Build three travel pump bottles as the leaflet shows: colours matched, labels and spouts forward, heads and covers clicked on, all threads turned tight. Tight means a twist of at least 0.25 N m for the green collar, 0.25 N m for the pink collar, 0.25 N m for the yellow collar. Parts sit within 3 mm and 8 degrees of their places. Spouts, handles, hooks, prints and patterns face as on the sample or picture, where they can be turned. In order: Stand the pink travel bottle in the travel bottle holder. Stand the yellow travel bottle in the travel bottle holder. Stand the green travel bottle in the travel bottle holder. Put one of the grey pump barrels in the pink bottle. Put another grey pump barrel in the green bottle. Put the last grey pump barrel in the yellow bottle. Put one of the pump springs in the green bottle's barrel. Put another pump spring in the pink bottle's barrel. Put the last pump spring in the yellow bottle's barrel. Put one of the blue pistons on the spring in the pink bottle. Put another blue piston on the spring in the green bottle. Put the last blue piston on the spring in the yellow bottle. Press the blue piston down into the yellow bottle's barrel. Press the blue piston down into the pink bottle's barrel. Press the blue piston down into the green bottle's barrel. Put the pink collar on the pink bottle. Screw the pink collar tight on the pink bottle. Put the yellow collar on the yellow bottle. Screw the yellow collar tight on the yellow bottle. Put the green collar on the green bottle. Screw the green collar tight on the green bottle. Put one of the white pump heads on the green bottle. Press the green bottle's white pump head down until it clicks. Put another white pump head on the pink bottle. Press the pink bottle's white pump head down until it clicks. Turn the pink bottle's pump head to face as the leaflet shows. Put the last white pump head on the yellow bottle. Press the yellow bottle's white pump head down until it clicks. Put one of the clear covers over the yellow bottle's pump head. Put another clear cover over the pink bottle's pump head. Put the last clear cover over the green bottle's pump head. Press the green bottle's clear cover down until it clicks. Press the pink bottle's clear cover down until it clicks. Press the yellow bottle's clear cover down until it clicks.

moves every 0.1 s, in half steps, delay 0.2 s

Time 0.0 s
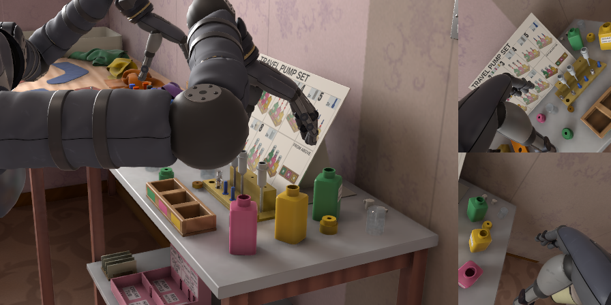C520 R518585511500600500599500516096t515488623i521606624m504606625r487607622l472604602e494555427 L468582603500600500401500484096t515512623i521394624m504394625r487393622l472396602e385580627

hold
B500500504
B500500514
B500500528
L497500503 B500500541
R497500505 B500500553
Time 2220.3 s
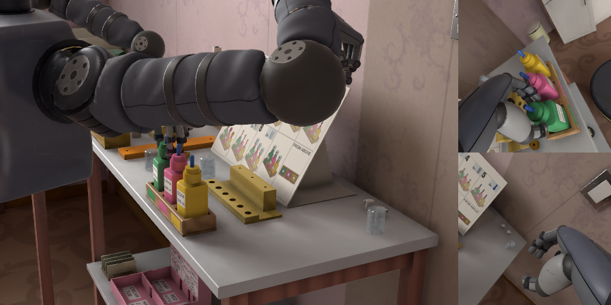C520 R540566523500600500578500562037t515521625i524573625m506573625r490540566l479539560e521543430 L467617585499600500439499579038t515480624i524427625m506427625r490460565l478461559e390541640

L500500500502456500500
L498498500500466500500e529420451
L498498499498472500500e516460473
L498500499500474500500
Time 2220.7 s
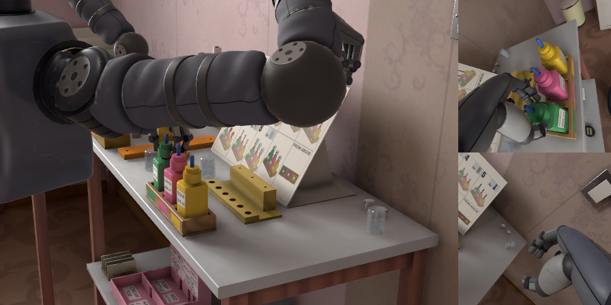C520 R541566522500600500578500562037t515521625i524573625m506573625r490540566l479539560e521543430 L467617584500600501414499551038t515480624i524427625m506427625r490460566l478461559e394518629

L500500500500474500500
L500500502500474500500e476558535
L500500502500474500500
L502500500500474500500e485550524
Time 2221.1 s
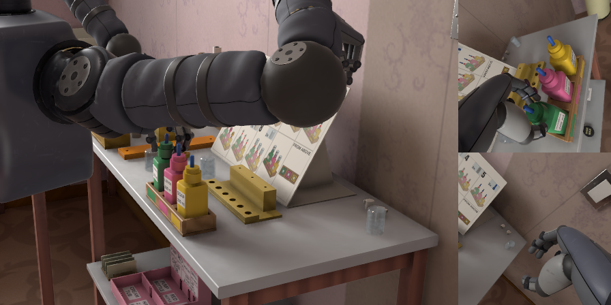C520 R540566523500600500578500562037t515521625i524573625m506573625r490540566l479539560e520543430 L467617584499600500407499536038t515480624i524427625m506427625r490460566l478461559e393521631

L501500498502462500500
L498500500502436500500
L500498500500414500500
L502500500500400498500e583518485
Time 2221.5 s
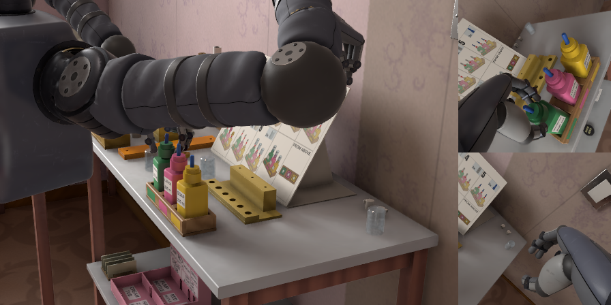C520 R540566523500600500578500562037t515521625i524573625m506573625r490540566l479539560e520543430 L467617584499600501400499510038t515480624i524427625m506427625r490460566l478461559e390532637

L501500498502392500500
L501500498502390500500e619506456
L501500498500390502500e614502445
L500502498500390502500e601502442
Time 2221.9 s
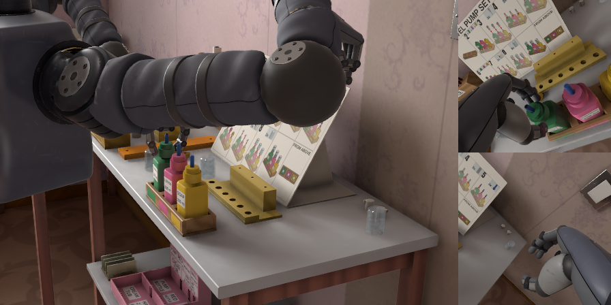C520 R540566523500600500578500562037t515521625i524573625m506573625r490540566l479539560e520543430 L467616584500600500421500439038t515480624i524427625m506427625r490460566l478461559e405537635

L500502498502396501500
L500500498502434501500
L500500500500476502500
hold
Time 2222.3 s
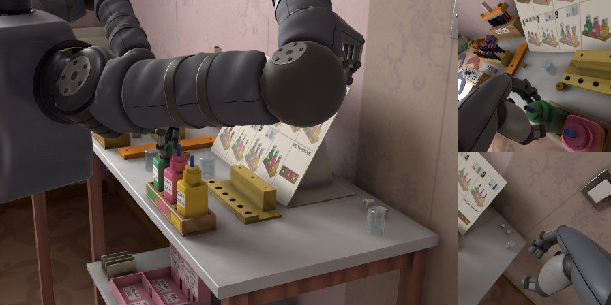C520 R541566522500600500578500562037t515521625i524573625m506573625r490540566l479539560e520543430 L467617584500600500484500401038t515480624i524427625m506427625r490460566l478461559e426539624

hold
L498500499
hold
Lt500495500i500505500m500505500
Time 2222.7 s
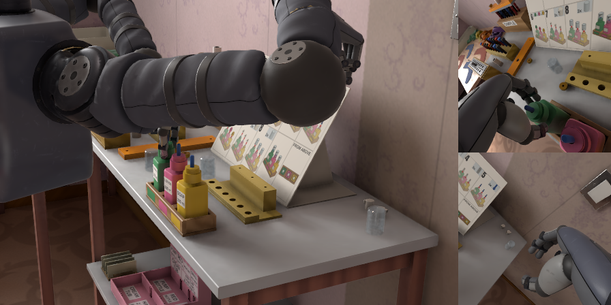C520 R540566523500600500578500562037t515521625i524573625m506573625r490540566l479539560e520543430 L467617584500600500489500401038t515480624i524427625m506427626r490460566l478461559e428540623

hold
Lt500495500i500505500m500506500
Lt500499500i499500500m500501500
Lt501491498i499503499m500504498r500500499
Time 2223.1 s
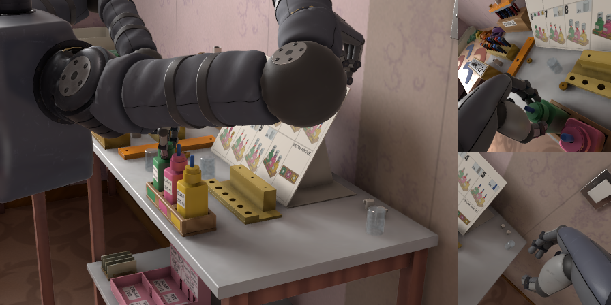C520 R540566523500600500578500562037t515521625i524573625m506573625r490540566l479539560e520543430 L467617584500600500489500401031t515477625i524431625m506430626r490460566l478461559e428540623

Lt501483496i499507498m500507497r500500497l501500497
Lt502478493i499511497m500511496
Lt501479494r500500497
L500500500500524500500i499511497m500512496r500500497l501499498
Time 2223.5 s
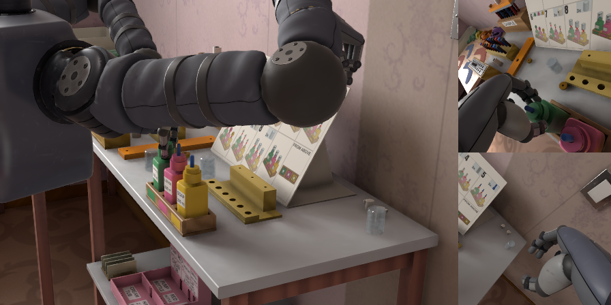C520 R541566523500600500578500562037t515521625i524573625m506573625r490540566l479539560e520543430 L467617584500600500489500401028t515475624i524431625m506431625r490460564l479461558e428540623

L498500500500568500500l501499498e459480525
L498500500498600500500r500500497l501499498
L496500501498610500500l500500498e405480549
L496500501500610500500i498510498m499511496r500499497l500500498
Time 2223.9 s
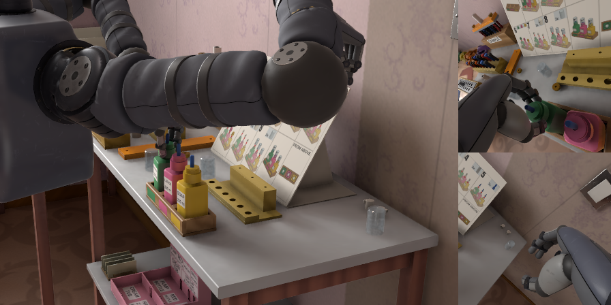C520 R541566522500600500578500562037t515521625i524573625m506573625r490540566l479539560e520543430 L467617584499600500457500410028t515474624i524432625m507431625r490460561l479460555e424538625

L498500500500610500500e385492543
L498500500498608500500r500499498l500499498e390490532
L498502500498602500500e412482518
L499502502498590499500
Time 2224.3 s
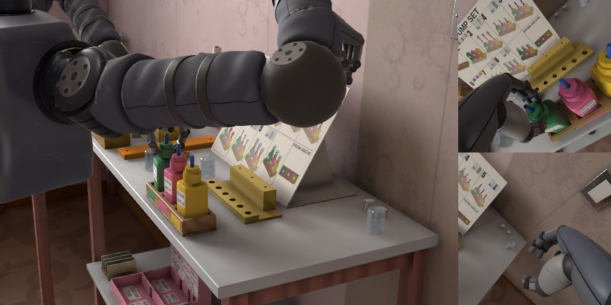C520 R540566523500600500578500562037t515521625i524573625m506573625r490540566l479539560e520543430 L467617584499600501405499470027t515474624i524432625m506431625r490459558l479460552e402535635

L500500502498562499500r500499499l500499499e475464492
L500500502498536500500
L500500500498528500500
L500500500498526500500r499498499
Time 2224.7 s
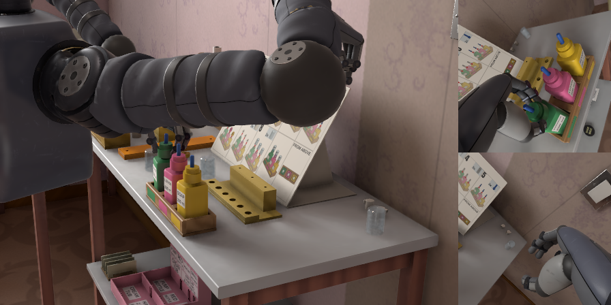C520 R540566523500600500578500562037t515521625i524573625m506573625r490540566l479539560e520543430 L466617584500600501403499526027t515474624i524432625m506432625r490459556l478458551e390530636

L500500500500526500500e527444466
L498500500500526500500e531442461
L502500500502526500500
L502500500502528500500
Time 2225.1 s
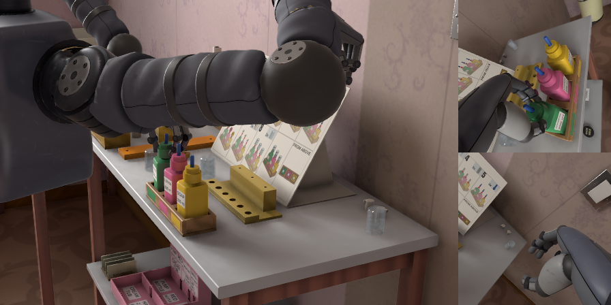C520 R540566523500600500578500562037t515521625i524573625m506573625r490540566l479539560e520543430 L466617584500600500411500545027t515474624i524432625m506432625r490457556l478458551e393521631

L500502502500540500500e461604559
L499502504498554500500
L499500504498562500500
L500500500500574500500
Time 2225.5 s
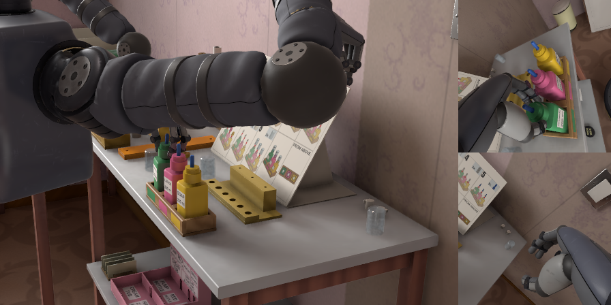C520 R540566522500600500578500562037t515521625i524573625m506573625r490540566l479539560e520543430 L467617584500600501425499566027t515475624i524432625m506432625r490457556l478458551e391527635

L501502498500592500500e545564505
L502500500500606500500
L500500502500612500500t500479494e584538483
L502500500500612500500e590522473
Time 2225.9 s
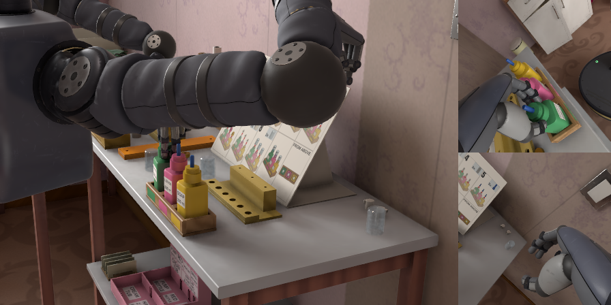C520 R540566522500600500578500562037t515521625i524573625m506573625r490540566l479539560e520543430 L467617584499600500476499597027t516475624i524432625m506432625r490457556l478458551e394545640

L502500500500612500500e592510464
L502502500500612500500
L502502500502612500500e581498455
L501500498502610500500
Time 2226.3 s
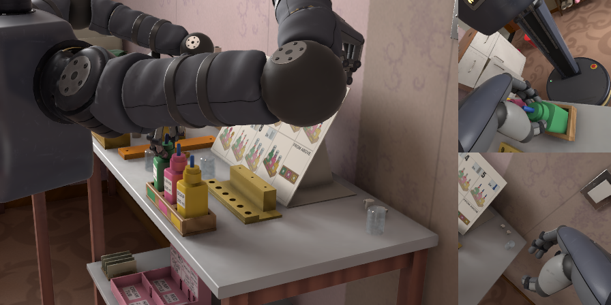C520 R541566523500600500578500562037t515521625i524573625m506573625r490540566l479539560e521543430 L467617585500600499555501583027t515474624i524432625m506432625r490457556l478458551e412551635

L501500498502610500500e566488452
L502500500502590500500
L502500500502548500500
hold
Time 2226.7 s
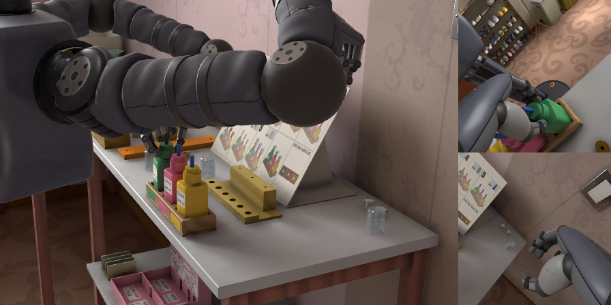C520 R541566523500600500578500562037t515521625i524573625m506573625r490540566l479539560e521543430 L467617584500600499598501518027t515474624i524432625m506432625r490457556l478458551e427551625

L500500502502502500500t499480494
hold
hold
hold
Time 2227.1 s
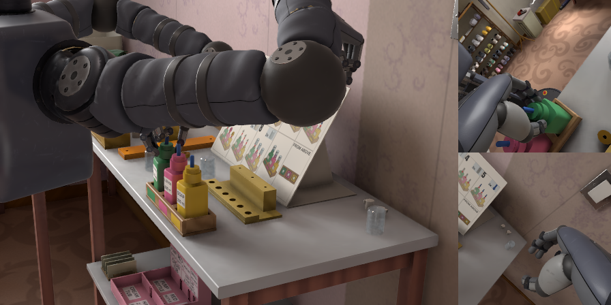C520 R540566523500600500578500562037t515521625i524573625m506573625r490540566l479539560e520543430 L467617584499600499600501506027t515474624i524432625m506432625r490457556l478458551e430551623

Lt500488497i499506498m500506498
Lt500499500i500501500m500501500
Lt500501500i500499500m500499500
Lt500502500i500497500m500497500
Lt500503500i500496500m500496500
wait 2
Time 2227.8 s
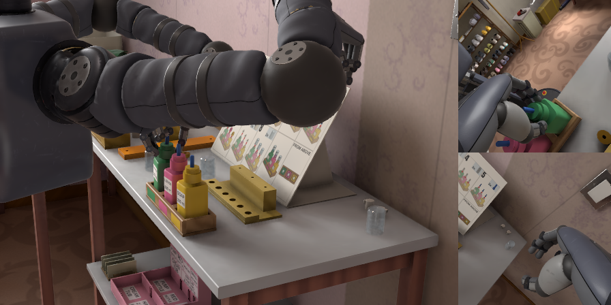C520 R540566523500600500578500562037t515521625i524573625m506573625r490540566l479539560e520543430 L467617584500600500600500506032t515477624i524430625m506430626r490457556l478458551e430551623

hold
L498500500500482500500
L498500500502442500500r500501501l500500501e478502518
L500500502502410500500r500502504l500502504
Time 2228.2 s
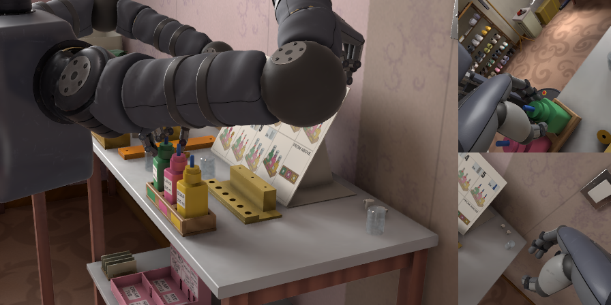C520 R540566523500600500578500562037t515521625i524573625m506573625r490540566l479539560e520543430 L467617584500600500600500506037t515479624i524427625m506427626r490457556l478458551e430551623

L499500502500398498500l500501503e440504542
L498500500500396498500m501500500r500501506l501501504
L498500500500396500500l501500503e424498542
L498500500500398500500r500501505l500500503
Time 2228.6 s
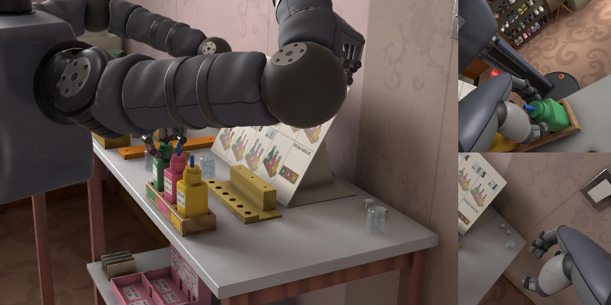C520 R541566523500600500578500562037t515521625i524573625m506573625r490540566l479539560e520543430 L467617584500600501581500559037t515479624i524427625m506427626r490459559l478459553e422552629

L498498500500398498500l500500502e414488534
L498500500500398498500r500500502
L498500500500398498500r500500501l501500501e415474521
L498500499500402498500
